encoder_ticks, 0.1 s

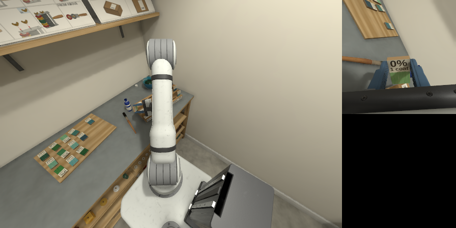R joints 54 39 130 96 73 -47, 481 -221 986, 86 43 -28, 45 -36 82, 39. Torso joints 547. Base. Camera -32 86 1574, 37 -53 -76, -82 -57 0
2664,2492,3522,3138,2873,1518,39,547,0,0,2048

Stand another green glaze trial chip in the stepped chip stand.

2709,2485,3580,3273,2888,1695,30,547,0,0,2048
